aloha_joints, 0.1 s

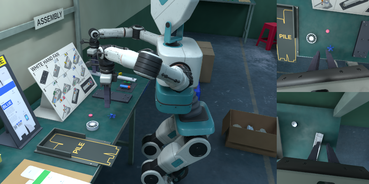R joints 93 52 -91 76 -89 92 -139, 536 -371 17, -1 0 -100, -30 -95 0, 31. L joints 138 48 -125 118 118 -80 58, 379 219 106, 0 0 -100, 0 -100 0, 26. Torso joints 231. Base. Camera 235 1311 755, 0 -88 -47, -100 -2 4
[2.403, 0.838, -2.187, 2.063, 2.062, -1.389, 1.012, 0.20, 1.621, 0.911, -1.582, 1.328, -1.546, 1.611, -2.420, 0.24, 0.231, 0.000, 0.000, 0.000]

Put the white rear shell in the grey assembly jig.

[2.403, 0.838, -2.187, 2.063, 2.062, -1.389, 1.012, 0.20, 1.647, 0.911, -1.571, 1.346, -1.536, 1.645, -2.374, 0.39, 0.231, 0.000, 0.000, 0.000]
